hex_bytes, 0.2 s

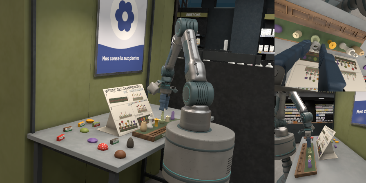R 197 432 1877, -6 99 -10, -55 -12 -83, 30. Base. Camera 569, 1 17 98, 100 -7 0

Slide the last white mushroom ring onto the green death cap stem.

8007FE83F800800800CB5800800800
